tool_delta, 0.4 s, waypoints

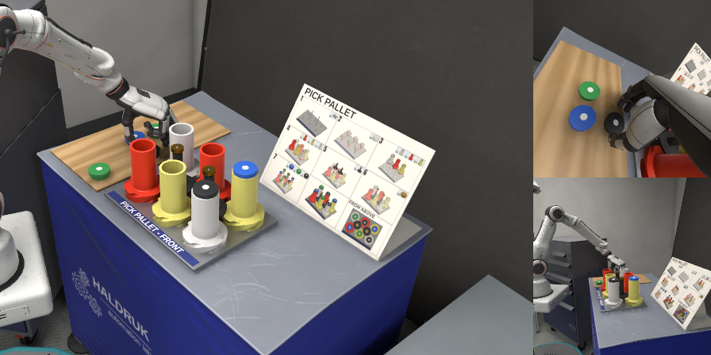R -272 991 1514, 0 100 0, 94 0 35, 66, tips 21 23 177, 34 110 179, 9 110 178, -14 57 94, -30 55 85. Base. Camera 1053, 4 59 81, 100 -6 0

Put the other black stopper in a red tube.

R500500524500500500485t500506500i500489500m500490500r500499499l500500500 B501500500
